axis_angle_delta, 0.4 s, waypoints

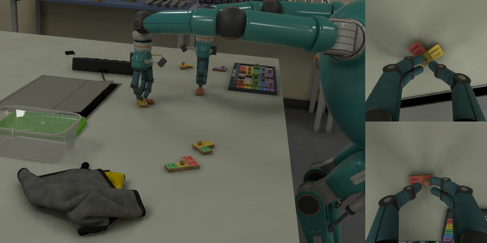R 544 155 44, -1 0 -100, 33 -94 0, 16, tips 0 -17 145, 12 16 147, -12 16 147. L 662 387 36, -1 1 -100, 1 100 1, 8, tips 0 13 145, 12 -12 147, -12 -12 146. Base. Camera -70 1749 539, 36 -86 -36, -91 -41 7

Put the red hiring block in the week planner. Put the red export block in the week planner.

right position: 0.0 0.0 -1.1; rotation: -0.27 0.04 -0.96 0.3; gripper: 0.6; thumb: 0.0 0.5 0.0; index: 0.0 -0.5 0.0; middle: 0.0 -0.5 0.0
left position: 0.0 0.1 -0.7; gripper: 0.0; thumb: 0.0 -0.3 0.0; index: 0.0 0.5 -0.1; middle: 0.0 0.3 0.0
base: 0.0 0.0 0.0
